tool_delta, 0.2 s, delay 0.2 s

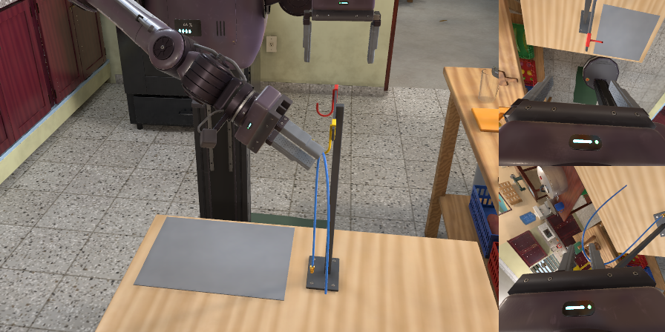R 93 437 773, 80 51 -33, -31 81 49, 27. L 168 359 1028, 0 100 0, -100 0 10, 110. Camera 782, -1 51 86, 100 1 0

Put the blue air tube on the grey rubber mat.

R500502532500500500500 L500499500
